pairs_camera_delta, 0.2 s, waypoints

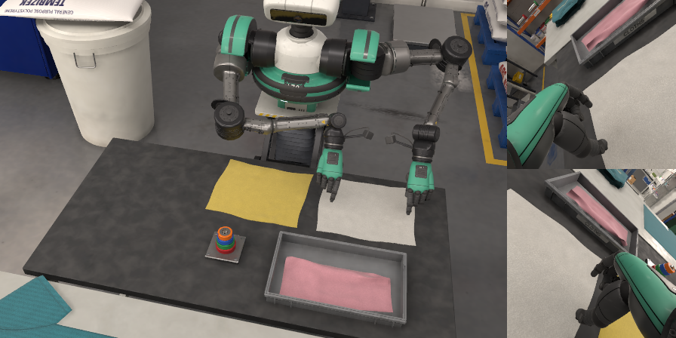R 253 67 1631, 0 74 67, -17 66 -73, 41, tips 15 8 124, 15 85 126, 6 44 74, -10 40 66, -21 39 60. L 481 104 1592, -2 75 67, 18 -65 73, 41, tips 15 -9 125, 15 -85 126, 6 -44 74, -10 -40 66, -21 -39 60. Base. Camera 1193, 1 -74 -67

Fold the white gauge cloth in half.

R: position x=+5 y=+18 z=+14 rotation rx=-0.1 ry=-0.1 rz=-0.3 grip=+1 thumb thumb_x=+0 thumb_y=+0 thumb_z=+0 index index_x=+0 index_y=+0 index_z=+0 middle middle_x=+0 middle_y=+0 middle_z=+0 ring ring_x=+0 ring_y=+0 ring_z=+0 little little_x=+0 little_y=+0 little_z=+0 | L: position x=+4 y=+18 z=+16 rotation rx=-0.1 ry=-0.1 rz=-0.1 grip=+1 thumb thumb_x=+0 thumb_y=+0 thumb_z=+0 index index_x=+0 index_y=+0 index_z=+0 middle middle_x=+0 middle_y=+0 middle_z=-1 ring ring_x=+0 ring_y=+0 ring_z=-1 little little_x=-1 little_y=+0 little_z=-1 | base forward=+0 left=+0 turn_left=+0.0
